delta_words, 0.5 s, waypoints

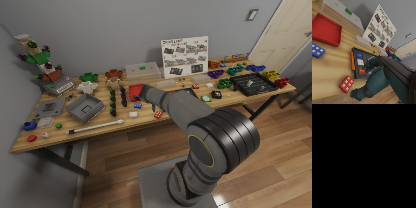R 7 502 441, 0 100 0, 46 0 89, 60, tips 12 3 104, 17 75 105, 3 75 105. Base. Camera 604, 0 74 67, 100 0 0

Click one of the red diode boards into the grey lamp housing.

R right 1 down 84 away 4 tipaway 0 open 1t500500500i500500500m500499500
